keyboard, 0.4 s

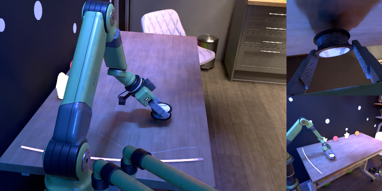R 92 578 919, 67 72 18, -26 0 96, 74. Camera 1512, 2 50 87, 100 -4 0

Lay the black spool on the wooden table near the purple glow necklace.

> d16 f20 s39 e7 x10
